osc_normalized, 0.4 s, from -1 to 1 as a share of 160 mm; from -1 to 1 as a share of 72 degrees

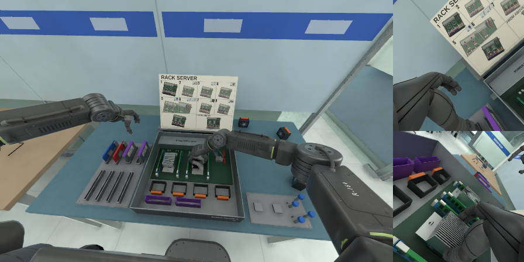R 488 27 49, 0 -1 -100, 1 100 -1, 50, tips 13 8 105, 20 71 105, 5 71 105, -8 36 47, -18 35 43. L 545 331 216, 0 0 -100, -100 -1 0, 58, tips 13 -4 105, 20 -75 105, 6 -74 105, -8 -34 56, -18 -33 50. Base. Camera 134 8 639, 69 6 -72, 8 -100 0

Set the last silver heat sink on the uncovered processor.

[0.002, 0.000, 0.007, 0.000, 0.000, 0.000, -0.41, -0.016, -0.219, 0.044, 0.007, 0.116, 0.009, 0.006, 0.128, 0.025, 0.000, 0.000, 0.000, 0.000, 0.000, 0.000, 0.000, 0.000, 0.000, 0.000, 0.000, 0.000, -0.44, 0.000, 0.000, 0.000, 0.000, 0.000, 0.000, 0.000, 0.000, 0.000, 0.000, 0.000, 0.000, 0.000, 0.000, 0.000, 0.000, 0.000, 0.000]
